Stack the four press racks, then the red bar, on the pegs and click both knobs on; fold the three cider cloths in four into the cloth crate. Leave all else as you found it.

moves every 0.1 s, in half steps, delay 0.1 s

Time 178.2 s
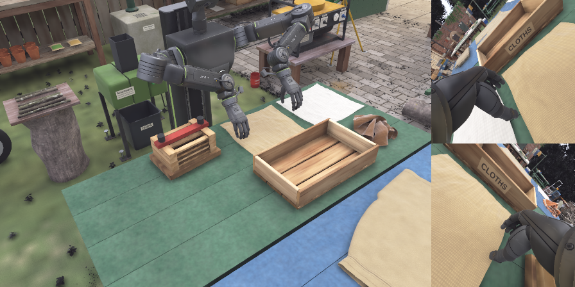C537 R517709537500600500552500414053t513507605i518572605m503572605r490572602l478568593e441632532 L569701569501600500448501586059t513496605i518424606m503426606r490426602l477425591e595636651

R498522500 L496550500t500498500i500501500e503522482
R500520502 L496548500t501479498i500510500m500506499e501520480
R500516502 L496542500t500499500i500499500m500501500
R500512502 L496536500i500500499
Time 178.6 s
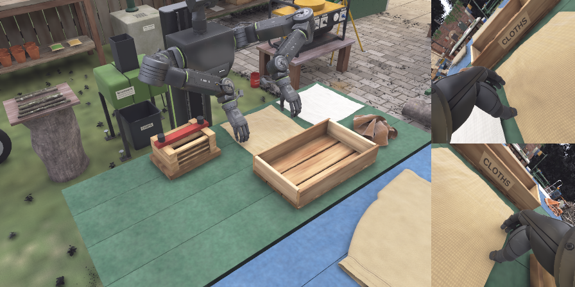C537 R517713537500600500552500414053t513507605i518572605m503572605r490572602l478568593e442634531 L568710568500600500448500586043t513485605i518430606m504430605r490428602l477426591e595640648

R498508502 L498528502
R498506502 L500518502
hold
Lt500501500
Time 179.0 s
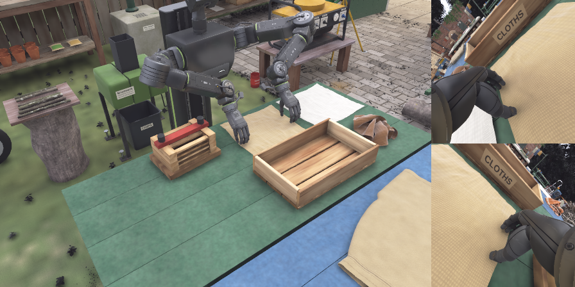C537 R517715538500600500552500414053t513507605i518572605m503572605r490572602l478568593e443635531 L568714568500600500448500586052t513492605i518428605m504429606r490428602l477426591e596642647

hold
R500498500
L498498500
hold
R498500502 L498500500
R498502502 L498504502
